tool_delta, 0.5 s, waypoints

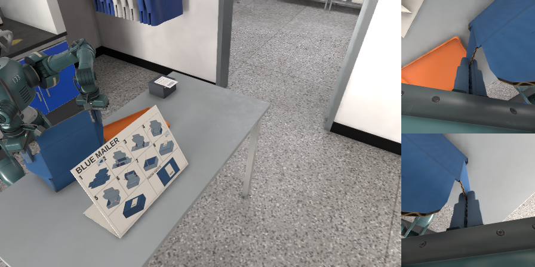R -612 766 747, -1 100 1, 22 1 -97, 2. L -423 767 965, 0 100 1, -100 -1 7, 2. Base. Camera 964, 0 66 76, 100 0 0

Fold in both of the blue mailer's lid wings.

R502482501499502542498 L502517500501502458498 B500500500
